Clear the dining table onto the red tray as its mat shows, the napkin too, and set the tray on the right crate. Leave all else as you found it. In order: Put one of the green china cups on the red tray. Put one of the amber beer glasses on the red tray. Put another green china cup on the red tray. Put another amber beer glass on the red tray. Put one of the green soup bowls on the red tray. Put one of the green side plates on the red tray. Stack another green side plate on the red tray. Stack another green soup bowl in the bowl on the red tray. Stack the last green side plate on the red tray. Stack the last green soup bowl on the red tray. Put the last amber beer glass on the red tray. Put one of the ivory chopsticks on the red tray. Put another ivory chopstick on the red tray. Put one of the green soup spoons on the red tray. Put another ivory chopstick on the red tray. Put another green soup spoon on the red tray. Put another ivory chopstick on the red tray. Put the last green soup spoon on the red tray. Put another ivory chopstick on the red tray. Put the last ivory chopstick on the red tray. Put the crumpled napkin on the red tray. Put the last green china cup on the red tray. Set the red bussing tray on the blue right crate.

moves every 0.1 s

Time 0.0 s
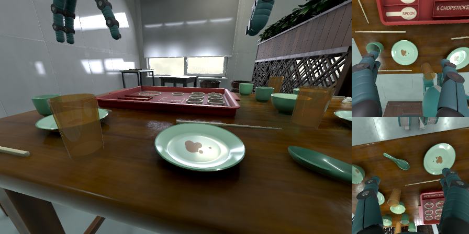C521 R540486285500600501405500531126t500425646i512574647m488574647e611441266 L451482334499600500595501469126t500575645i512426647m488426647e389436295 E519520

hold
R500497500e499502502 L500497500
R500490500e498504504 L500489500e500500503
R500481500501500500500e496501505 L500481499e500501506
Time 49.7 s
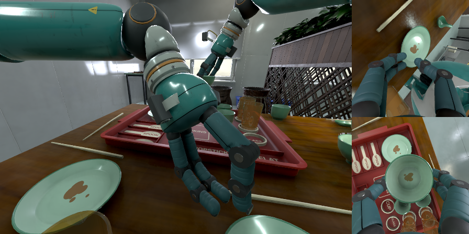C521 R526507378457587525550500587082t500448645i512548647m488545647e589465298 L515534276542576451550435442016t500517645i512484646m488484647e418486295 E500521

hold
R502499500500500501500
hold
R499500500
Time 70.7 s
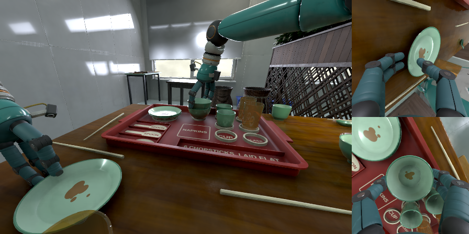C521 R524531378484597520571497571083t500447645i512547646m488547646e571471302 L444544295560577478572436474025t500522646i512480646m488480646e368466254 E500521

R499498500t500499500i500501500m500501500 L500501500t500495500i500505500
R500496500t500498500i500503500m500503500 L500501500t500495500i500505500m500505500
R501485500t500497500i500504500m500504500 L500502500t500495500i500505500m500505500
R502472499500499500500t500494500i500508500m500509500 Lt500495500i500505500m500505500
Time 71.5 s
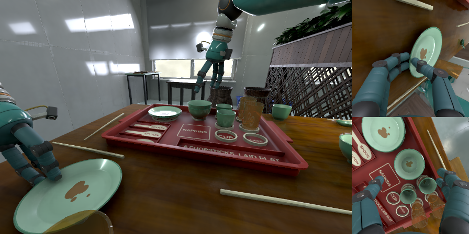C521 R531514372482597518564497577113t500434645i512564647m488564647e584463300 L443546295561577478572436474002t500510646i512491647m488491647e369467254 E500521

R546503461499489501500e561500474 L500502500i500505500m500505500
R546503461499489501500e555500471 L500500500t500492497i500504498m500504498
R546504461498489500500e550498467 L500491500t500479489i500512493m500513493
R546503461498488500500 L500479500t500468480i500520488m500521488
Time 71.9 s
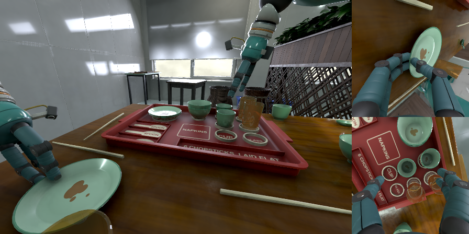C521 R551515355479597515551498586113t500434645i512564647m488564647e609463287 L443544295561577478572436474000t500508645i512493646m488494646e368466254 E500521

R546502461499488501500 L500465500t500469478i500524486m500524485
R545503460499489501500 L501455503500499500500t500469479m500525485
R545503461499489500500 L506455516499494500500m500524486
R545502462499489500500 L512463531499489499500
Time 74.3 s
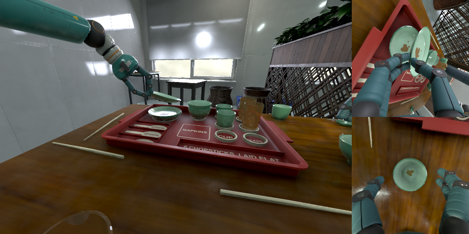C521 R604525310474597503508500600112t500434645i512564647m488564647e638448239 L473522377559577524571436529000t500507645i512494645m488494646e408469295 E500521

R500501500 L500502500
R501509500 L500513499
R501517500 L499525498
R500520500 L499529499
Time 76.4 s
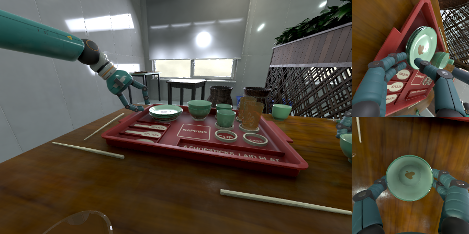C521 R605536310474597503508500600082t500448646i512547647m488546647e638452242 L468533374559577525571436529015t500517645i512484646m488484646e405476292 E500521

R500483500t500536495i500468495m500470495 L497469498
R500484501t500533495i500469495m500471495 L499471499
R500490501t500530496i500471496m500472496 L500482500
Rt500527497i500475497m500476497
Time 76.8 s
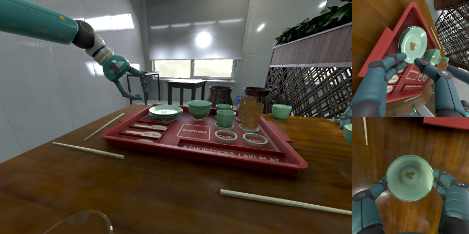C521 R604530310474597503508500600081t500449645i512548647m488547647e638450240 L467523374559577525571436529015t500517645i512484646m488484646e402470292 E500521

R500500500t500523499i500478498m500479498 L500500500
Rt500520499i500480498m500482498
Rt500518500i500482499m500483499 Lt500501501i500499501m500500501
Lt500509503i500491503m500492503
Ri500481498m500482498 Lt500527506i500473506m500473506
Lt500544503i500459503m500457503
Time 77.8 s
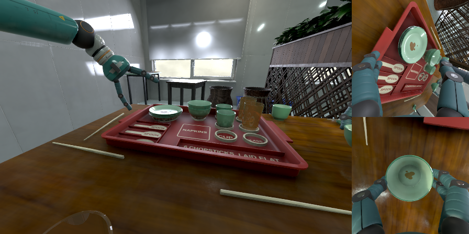C521 R604530310474597503508500600082t500447645i512547647m488546647e638450240 L467523374559577524571436529126t500574646i512427647m488428648e402470292 E500521

hold
Rt500518500i500482499m500484499 L500499500t500496499i500503499m500503499
Rt500516500i500484499m500485499 L499499500t500487500i500511500m500511500
Rt500515500m500486499 Li500511500m500511500
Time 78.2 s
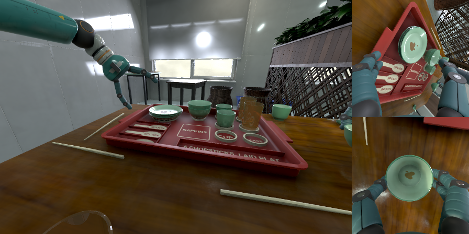C521 R604530310474597503508500600083t500447645i512547647m488546647e638450240 L467523374559577524571436529116t500567646i512434647m488434647e402470291 E500521

Ri500485499m500487499 Lt500489500i500511500m500511500
Rt500514500i500486499 L500500500t500493499i500510499m500511499
Rm500488499 Lt500494500i500510500m500511500
Lt500495500i500511500m500511500
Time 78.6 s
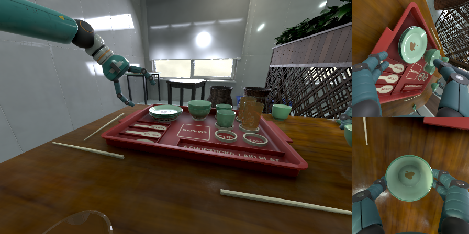C521 R604530310474597503508500600083t500447645i512547647m488546647e638450240 L467523374559577524571436529094t500558646i512446647m488447647e402470291 E500521

Rt500514501 Lt500494500i500512499m500512497
Lt500493500i500511496m500510496
Lt500492500i500505500m500506498
Lt500491499i500504497m500503498
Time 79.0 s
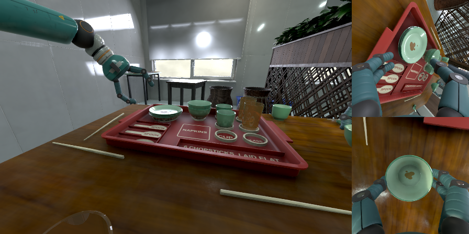C521 R604530310474597503508500600083t500446645i512547647m488546647e638450240 L467523374559577524571436529075t500550646i512457645m488458644e402470291 E500521

Lt500491496m500501499
Lt500501500i500503498m500503499
Lt500498501i500504499m500504500
R500497500 L499500499500499500500t500498500i500501500m500501500
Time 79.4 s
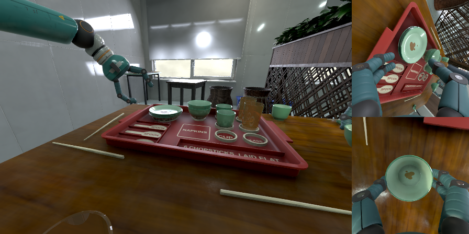C521 R604530310474597502508500600083t500446645i512547647m488546647e638450240 L467523373559577525571436529068t500546645i512461643m488461643e402470291 E500521

R500484500 L497500494499492501500t500492499i500502500m500502500
R498470502 L493501488498484503500t500493499i500502500m500502500e481480489
R491462508499503500500 L490501483497477505500t500495499e481468487
R484461514499505500500 L489502480496474505500e485465487
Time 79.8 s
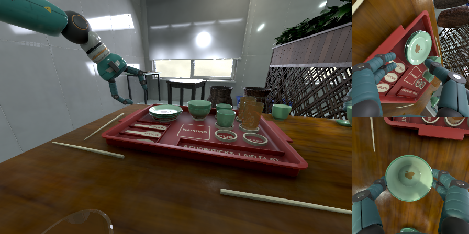C521 R602517312474597503511500599083t500446645i512547647m488546647e637448240 L463523368547581537564441549058t500538644i512463643m488463643e396462288 E500521

R477468521500507500500 L490501480496473504500e490469489
R469481527500508500500e495510526 L489503479495472503500t500504498i500496500m500496500
R463489531500509500500e491514536 L488502479494470503500
R458494535500510500500e486515542 L487502479493468503500
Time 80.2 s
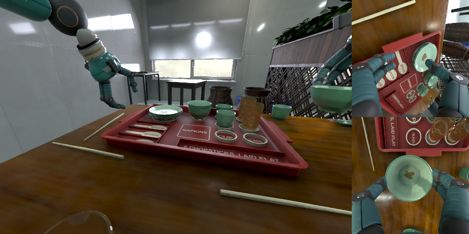C521 R588509324475597506523500597083t500446645i512547647m488546647e635452251 L458524359524585546539448576064t500541642i512460643m488460643e393450284 E500521

R456497538500511500500 L487502478492466503500
R455497539501511500500 L486502478492466502500
R454496538501511500500 L486502478492466501500
R454497538501511500500 L486503477492466500500
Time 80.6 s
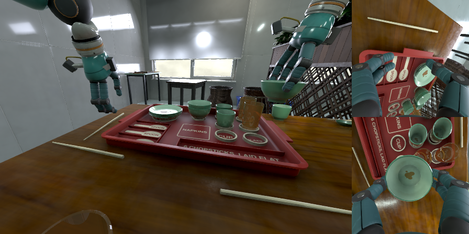C521 R568508341476597510539500592083t500446645i512547647m488546647e625458271 L451525349499591542496458591065t500542642i512459643m488459643e394447284 E500521

R455497538501511500500 L486502477492466499500e505496502
R456497538501511500500 L486502478492466498500e503495501
R456497538501511500500 L486502478492466497500e501497500
R455497538501511500500 L485503478493466496500e499500499
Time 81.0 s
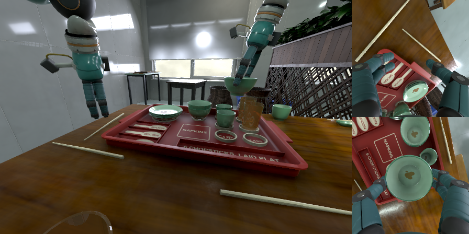C521 R548507358478597514554500584083t500446645i512547647m488546647e607461288 L444526339484595527450469581065t500542642i512459643m488459643e395446284 E500521

R455497538500511499500 L484503478493466496500e495499496
R455496539501511500500 L485503478494466495500e493498494
R457499537501511500500 L485502479495467494500
R465509531501509500500 L485502480496470494500
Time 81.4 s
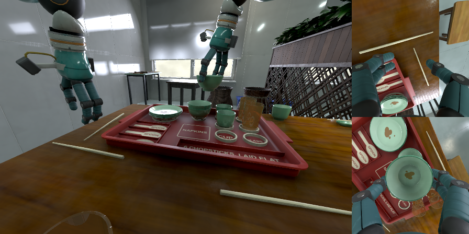C521 R529506374481597516567501574083t500446645i512547647m488546647e582460300 L438527329483598511414480548065t500542642i512459643m488459643e392445281 E500521

R474515522501507500500 L487502483497474495500
R488515512 L493501490498484497500
R497510504501501500500 L498500495499492499500
R501506501 L499500498
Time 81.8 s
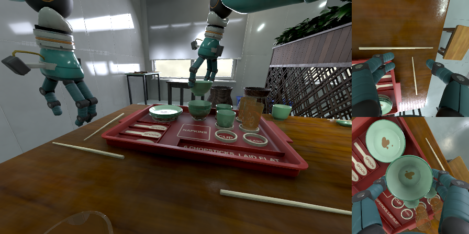C521 R523512378482597518571500571083t500446645i512547647m488546647e570463303 L435528324485599505405484528065t500542642i512459643m488459643e388446278 E500521

R501503500501500500500 L499500499500499499500
hold
hold
hold
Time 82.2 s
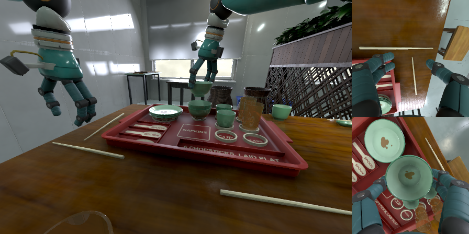C521 R524513378482597519571500571083t500446645i512547647m488546647e571463303 L435528324486599505405485528065t500542642i512459643m488459643e388446278 E500521

R501511500 L501517499
R501522500 L502533498499499500500
R501527501 L502538498
R501525501 L502534498
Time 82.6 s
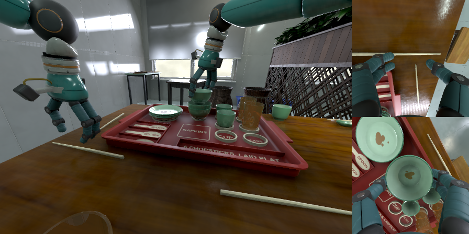C521 R524522379482597518571500571083t500446645i512547647m488546647e571467302 L436541323486599504405485527065t500542642i512459643m488459643e389451280 E500521

R500519500e499507500 L500525497501500500500e504509506
R500513499e500503501 L499514496
R500505500 L498505493
L497502488
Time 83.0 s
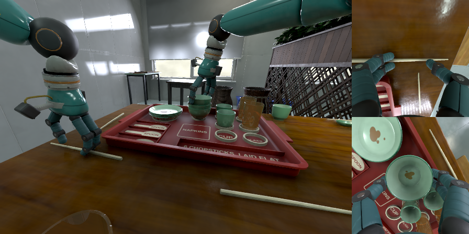C521 R524527379482597518571500571083t500446645i512547647m488546647e571470302 L435546321485599504405485527065t500542642i512459643m488459643e389454281 E500521

L496500487
L496500487
R500500500 L496500487
L496499488
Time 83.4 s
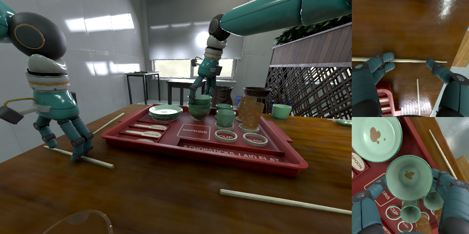C521 R524526379482597519571500571083t500446645i512547647m488546647e571470302 L433546315486599505405485527065t500542642i512459643m488459643e386453278 E500521

L497494491
L498488495
L500491498
hold
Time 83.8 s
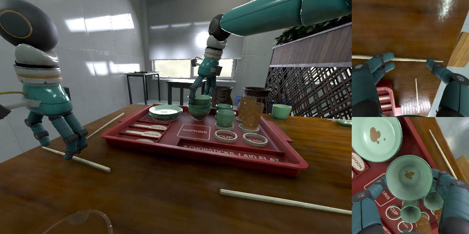C521 R524526379482597519571500571083t500446645i512547647m488546647e571470302 L433543313486599505405485527065t500542642i512459643m488459643e384452276 E500521

hold
Rt500511501i500491500m500492500 L500494500500506500500t500498497i500504494m500504494
R500499500t500504500i500497500m500497500 L499489500499513499500t500492492i500512488m500512488
R500498500t500499500i500501500m500501500 L499490500499521498500t500489489e496491492
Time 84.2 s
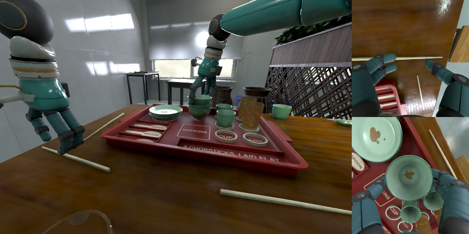C521 R524526379482597519571500571085t500445645i512548647m488547647e571470302 L433540313487599505409486540052t500537637i512467635m488467635e383451275 E500521

R500495500500499500500t500498500i500502500m500502500 L499493500499528498500t500491491i500510493m500510493e494492491
R499484500t500497500i500503500m500503500 L499494500499532498500t500495494i500509497m500508497
R498473496500498500500t500496500i500504500m500504500 L499494500498532498500t500498498i500506499m500506499
R493477481501491501500t500490500i500514500m500515500 L499494500498529498500t500498500i500505500m500505500
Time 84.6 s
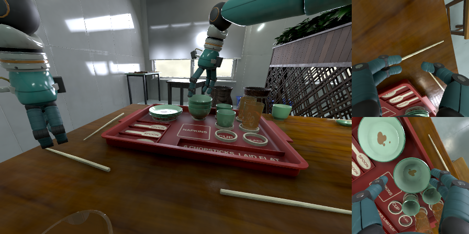C521 R523518377481596518568500573092t500441645i512551647m488550647e572467302 L433537313494600508437490577036t500529629i512476631m488476631e381448271 E500521

R488490464501484502500t500491500i500514500m500516500 L499496500498527498500t500494500i500505500m500505500
R485498453501480503500t500495500m500512500 L500496500498528499500t500493500i500505500m500505500
R481499446501477503500m500504499e533502490 L500494500497530499500
R479499442501475504500e528501490 L498494501497531499500t500496500
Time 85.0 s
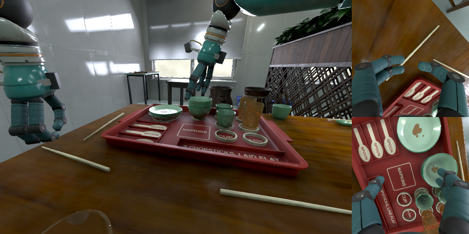C521 R516517356472595514542499591112t500435645i512564647m488564647e587467299 L432535313499600505475495597025t500523629i512481631m488481631e379448268 E500521

R479500440500474504500e522504491 L498494501497532499500t500497500
R479500441500474504500e516505493 L499495500497531500500t500497500
R478500441499474504500e511506495 L500496500498528501500t500500499i500502499m500502499
R478499442499474504500e506506497 L500496501499521500500t500499499i500503499m500503499
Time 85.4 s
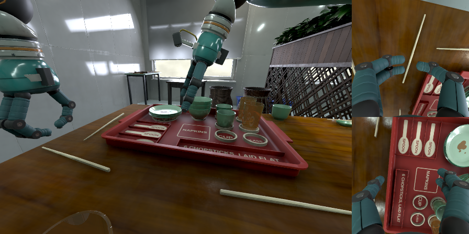C521 R507516330464593502504499600112t500435645i512564647m488564646e594469296 L432533313500600501518499598021t500520629i512482630m488482630e379447268 E500521

R479499442499474504500e502507499 L500497501499513500500t500499500i500500501m500500501
R479499442498474504500e497507501 L499499500499506500500i500499501m500499501
R478499442498474504500e492508503 L500500500500503500500
R478499442498475504500e489507504 Li500499500
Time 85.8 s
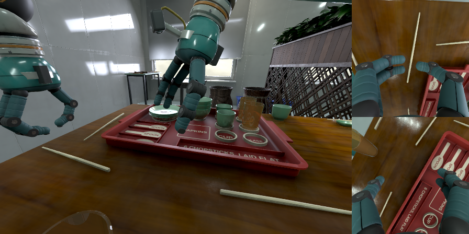C521 R497516304461591486465499594112t500435645i512564647m488564646e594471296 L432532314501600500528499596020t500519629i512482631m488482631e379447268 E500521

R478500442497475504500e484508506
R478499442497474504500
R478499442497474504500
R479498445497476503500
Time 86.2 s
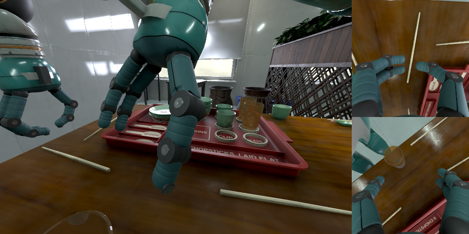C521 R488516278465588468432500574112t500435645i512564647m488564646e584475299 L432532314501600500527500596020t500519629i512482631m488482631e379447268 E500521

R481499449497478502500
R485499460498482502500
R492500477499490501500
R497500491499496501500
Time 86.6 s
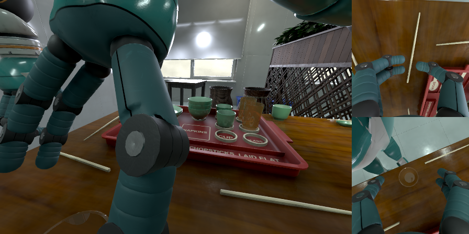C521 R483516263472587460418500557112t500435645i512564647m488564646e572478301 L432532314501600500527499596020t500519629i512482631m488482631e379447268 E500521

R498500497
R499500499
hold
R500500500
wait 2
